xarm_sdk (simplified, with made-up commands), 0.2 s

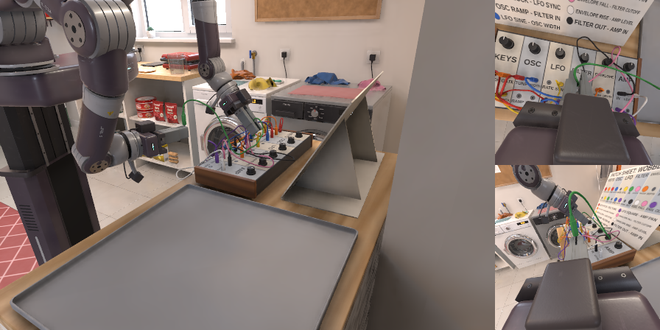R 358 -82 1024, 61 79 -3, 79 -61 3, 2. L 520 87 980, 61 -24 -76, -37 -93 0, 9. Base. Camera 655 -825 1286, -16 89 -42, 99 16 -3
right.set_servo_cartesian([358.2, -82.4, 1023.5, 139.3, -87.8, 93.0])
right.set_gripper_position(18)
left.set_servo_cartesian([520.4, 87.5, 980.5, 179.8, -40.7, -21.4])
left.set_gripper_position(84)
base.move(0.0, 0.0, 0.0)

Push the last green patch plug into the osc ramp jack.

right.set_servo_cartesian([355.7, -68.9, 1022.2, -46.7, -89.3, -78.0])
right.set_gripper_position(0)
left.set_servo_cartesian([516.6, 88.4, 972.5, 179.8, -40.6, -21.3])
left.set_gripper_position(3)
base.move(0.0, 0.1, 0.0)
